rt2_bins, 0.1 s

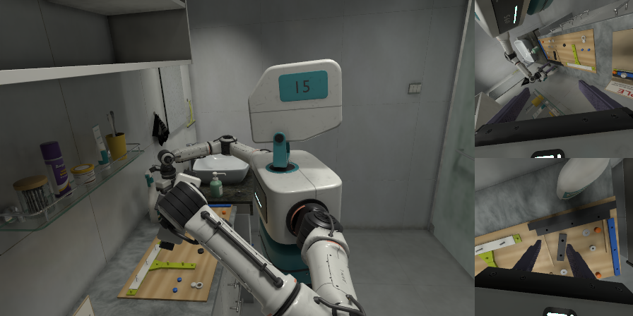R 473 -432 113, 0 0 -100, -63 -78 0, 65. L 382 168 426, 16 -86 -48, 38 51 -77, 128. Base. Camera 296 804 765, -11 -94 -33, -99 13 -7

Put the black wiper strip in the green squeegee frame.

0 132 127 128 128 128 102 125 128 128 128 128 128 128 0 128 128 128
